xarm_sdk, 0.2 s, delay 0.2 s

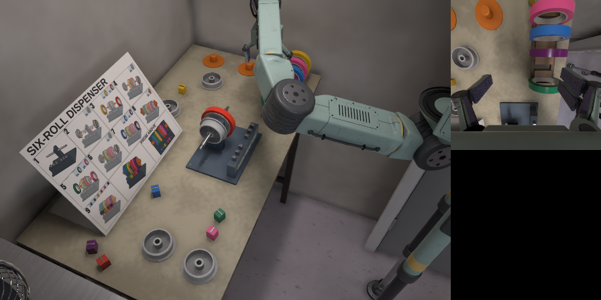R 758 -61 159, 5 -16 -99, -95 -32 0, 116. Base. Camera 180 765 864, 45 -49 -74, -74 -67 -1
arm.set_servo_cartesian([758.4, -61.5, 158.6, 179.9, -9.9, -71.6])
arm.set_gripper_position(825)
base.move(0.0, 0.0, 0.0)

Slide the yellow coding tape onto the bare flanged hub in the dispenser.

arm.set_servo_cartesian([755.7, -164.5, 153.0, 180.1, -14.5, -72.1])
